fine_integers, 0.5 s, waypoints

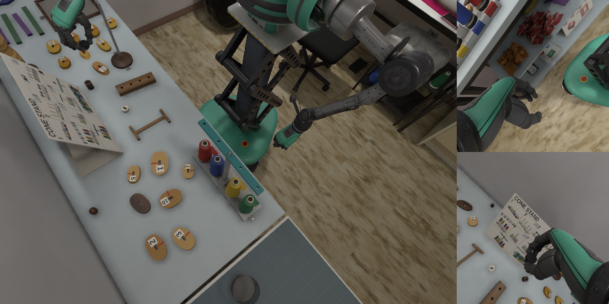R 609 -177 1093, 0 2 -100, 98 18 0, 18, tips 15 27 124, 24 59 126, 6 61 126, -10 43 56, -22 41 51. L 119 363 717, -33 8 -94, -91 24 34, 30, tips 15 -24 124, 24 -69 125, 7 -69 126, -10 -40 66, -22 -39 59. Base. Camera 684 555 1698, -31 -28 -91, -78 62 7
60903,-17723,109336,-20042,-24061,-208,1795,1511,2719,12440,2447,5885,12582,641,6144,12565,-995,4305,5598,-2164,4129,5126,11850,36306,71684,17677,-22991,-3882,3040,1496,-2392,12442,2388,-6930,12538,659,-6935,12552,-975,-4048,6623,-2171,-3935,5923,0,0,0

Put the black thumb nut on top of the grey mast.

60829,-17593,109437,-20058,-24073,-190,301,1690,4323,12031,2254,5083,12299,603,5375,12268,-1027,4250,5612,-2097,4050,5190,11808,36416,71626,17673,-22991,-3854,3083,1483,-2404,12441,2386,-6935,12537,656,-6940,12549,-978,-4047,6595,-2155,-3935,5926,-1260,4126,0
